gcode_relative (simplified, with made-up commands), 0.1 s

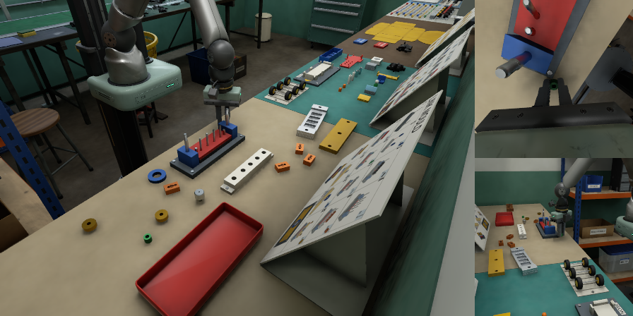R 514 18 25, 0 0 -100, -87 -48 0, 14. Camera 1042 -588 516, -48 62 -63, 79 61 0

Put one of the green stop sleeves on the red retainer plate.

G91 G1 X1.0 Y-1.9 Z17.6 A0.0 B0.0 C-1.7 S0.0
